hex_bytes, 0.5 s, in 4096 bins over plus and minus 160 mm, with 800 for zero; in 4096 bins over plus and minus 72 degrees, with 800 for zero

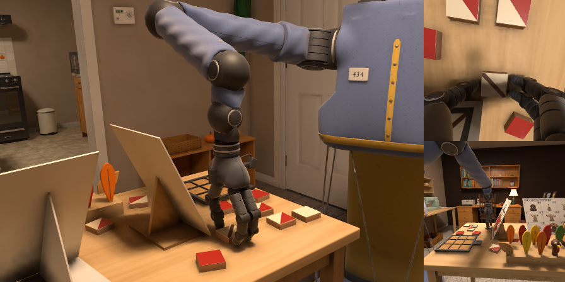R 26 411 840, 1 100 0, 58 -1 -82, 63, tips 0 -44 176, 15 42 178, -15 42 178. Camera 435, -1 23 97, 100 4 0

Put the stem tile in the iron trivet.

80880182B80080080094A80080080080080080080080980C
